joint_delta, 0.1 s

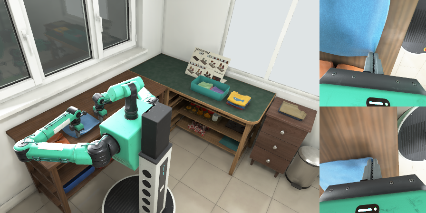R joints 71 41 -75 122 -103 99 -6, 475 -146 796, 4 0 -100, -99 11 -4, 2. L joints 85 30 -90 114 83 -89 -12, 493 64 796, 4 -1 -100, -99 11 -4, 2. Torso joints 481. Base. Camera -586 789 1963, 40 -69 -60, -84 -53 5

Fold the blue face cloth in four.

R496501499525502504524498 L497507500528499497520499 B500500500
